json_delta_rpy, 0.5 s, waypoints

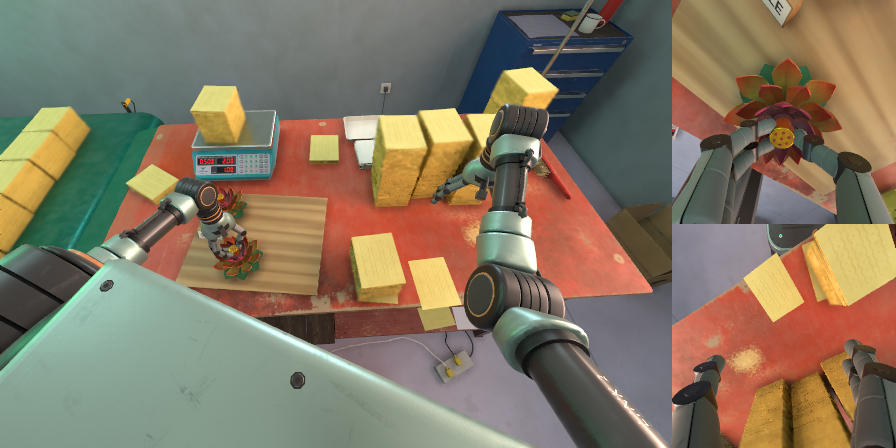R 626 -120 1064, 0 0 -100, 0 100 0, 126, tips 0 -75 146, 12 74 147, -12 74 147. L 354 469 880, -7 -11 -99, 89 -45 -1, 16, tips 0 17 145, 12 -17 146, -12 -17 147. Base. Camera 118 27 1608, 51 21 -84, 38 -92 0

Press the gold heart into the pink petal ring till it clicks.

{"right": {"position": {"x": 0.4, "y": 0.0, "z": -0.2}}, "left": {"position": {"x": -1.1, "y": -0.4, "z": -11.2}, "rotation": {"roll": 0.0, "pitch": 0.1, "yaw": 0.1}, "grip": 0.01, "thumb": {"thumb_x": 0.0, "thumb_y": -29.3, "thumb_z": -15.6}, "index": {"index_x": 0.0, "index_y": 23.1, "index_z": -9.9}, "middle": {"middle_x": 0.0, "middle_y": 23.1, "middle_z": -9.9}}, "base": {"forward": 0.0, "left": -0.1, "turn_left": 0.0}}
